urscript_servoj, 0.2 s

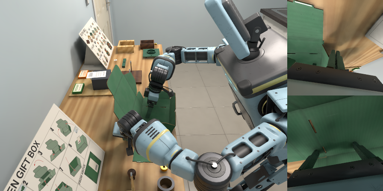R joints 106 33 -80 110 66 -94 80, 515 -126 17, 27 -3 -96, 10 99 0, 109. L joints 107 35 -77 83 95 -66 -53, 618 109 42, 18 -52 -84, 97 -6 24, 3. Torso joints 389. Base. Camera 521 814 729, 1 -83 -56, -100 1 -4
servoj([1.8549, 0.5798, -1.3904, 1.9228, 1.1593, -1.6446, 1.3939]) # right
rq_move(2) # right
servoj([1.8743, 0.6105, -1.3457, 1.4527, 1.6538, -1.1453, -0.9241]) # left
rq_move(249) # left
set_torso([0.389])
set_base([0.000, 0.000, 0.0000])

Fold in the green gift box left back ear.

servoj([1.8269, 0.5841, -1.4066, 1.9053, 1.1424, -1.6084, 1.3783]) # right
rq_move(1) # right
servoj([1.8652, 0.7089, -1.3769, 1.6974, 1.4888, -1.0428, -0.7507]) # left
rq_move(238) # left
set_torso([0.387])
